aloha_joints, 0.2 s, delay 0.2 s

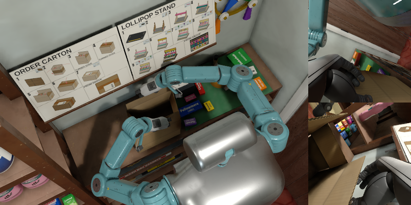R joints 79 16 -73 90 65 -61 -18, 521 50 273, 38 -3 -93, 12 99 2, 32, tips 15 23 125, 21 70 125, 4 70 125. L joints 42 33 -34 133 73 -87 -38, 352 77 268, 34 -11 -93, 22 98 -3, 32, tips 16 -24 125, 21 -70 125, 4 -70 125. Torso joints 419. Base. Camera -154 285 1648, 40 -16 -90, -46 -89 -5
[0.726, 0.583, -0.588, 2.317, 1.280, -1.523, -0.656, 0.33, 0.016, -0.024, 0.125, 0.021, -0.070, 0.125, 0.004, -0.070, 0.125, 1.372, 0.279, -1.269, 1.568, 1.137, -1.059, -0.323, 0.33, 0.015, 0.023, 0.125, 0.021, 0.070, 0.125, 0.004, 0.070, 0.125, 0.419, 0.000, 0.000, 0.000]

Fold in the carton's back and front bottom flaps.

[0.670, 0.576, -0.582, 2.217, 1.187, -1.419, -0.689, 0.33, 0.015, -0.023, 0.124, 0.021, -0.070, 0.125, 0.004, -0.070, 0.125, 1.283, 0.349, -1.263, 1.713, 1.114, -1.012, -0.260, 0.34, 0.015, 0.022, 0.124, 0.021, 0.070, 0.125, 0.004, 0.070, 0.125, 0.418, 0.000, 0.000, 0.000]
